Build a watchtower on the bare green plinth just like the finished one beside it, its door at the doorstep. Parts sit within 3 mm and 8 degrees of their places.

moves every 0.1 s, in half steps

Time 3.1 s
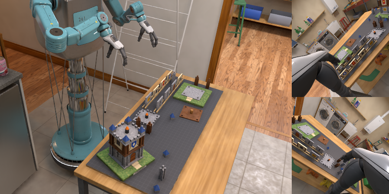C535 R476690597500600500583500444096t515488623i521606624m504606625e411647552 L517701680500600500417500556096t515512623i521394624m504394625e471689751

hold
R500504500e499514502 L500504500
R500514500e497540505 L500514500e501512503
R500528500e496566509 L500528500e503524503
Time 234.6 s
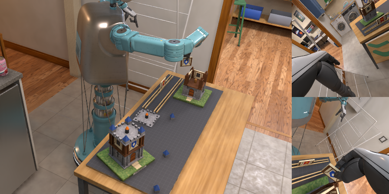C535 R580704643500600500487500599003t515537624i525555626m506556625e546655563 L488710774500600500400500508064t515508624i515400626m506457574e407703772

R542478427499562502500
R542490427499562502500e455496449
R545496426500564500500e457498456
R538512436500556500500
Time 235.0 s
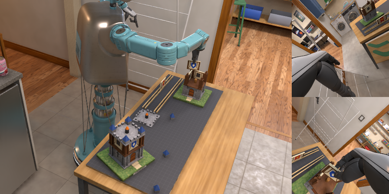C535 R589702627500600500533500595003t515537624i525555626m506556625e537654552 L488710773500600500400500507064t515508624i515400626m506457574e407703772

R525536454500538500500
R515542476498520499500
R504532491498508499500
R501516498
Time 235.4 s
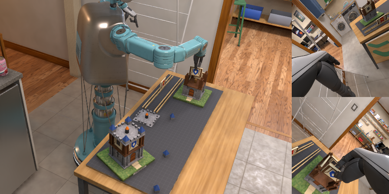C535 R591709623500600500545500589003t515537624i525555626m506556625e534657548 L488710774500600500400500508064t515508624i515400626m506457574e407703772

hold
R500502500500500500500
hold
hold
R500500500504508502500
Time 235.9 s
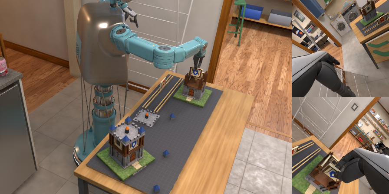C535 R591710623500600500546500589003t515537624i525555626m506556625e533658548 L488710774500600500400500508064t515508624i515400626m506457574e407703772

R503502499505516503500
R501504498505512503500
R500504500
R499504502
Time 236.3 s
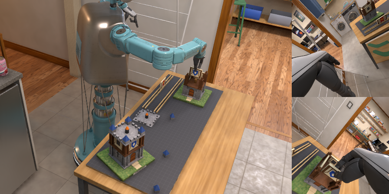C535 R591711623499600503552498586003t515537624i525555626m506556625e532658547 L488710774500600500400500508064t515508624i515400626m506457574e407703772

R499508502
R500510500
R500510500
R500506500
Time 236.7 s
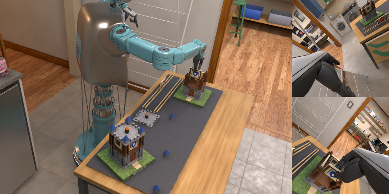C535 R591712623498600503552498586003t515537624i525555626m506556625e533659548 L488710774500600500400500508064t515508624i515400626m506457574e407703772

hold
hold
R501506498t503511497i498493497m500496499
R501516498499498502500
R501534498
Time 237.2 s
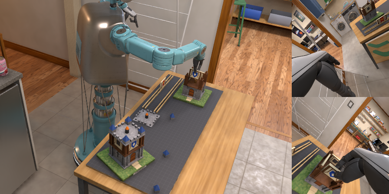C535 R591714623498600503551498586004t515537624i524555626m507556625e533659548 L488710774500600500400500508064t515508624i515400626m506457574e407703772

R500546500
R500552500
R500550500e506508505
R500536500e505504504
